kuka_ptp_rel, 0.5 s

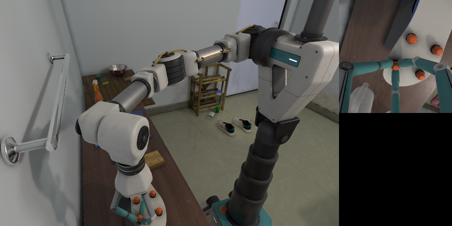R joints 82 -6 -84 49 -101 90 54, 582 177 178, 0 1 -100, -100 -1 0, 11, tips 0 -12 198, 10 6 198, -10 6 198. Torso joints 435. Base. Camera 585 476 701, -24 -81 -54, -96 29 0

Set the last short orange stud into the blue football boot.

PTP_REL {A1 -0.75, A2 -0.25, A3 1.66, A4 -0.31, A5 -1.65, A6 0.97, A7 59.03}
GRIP(0.0)
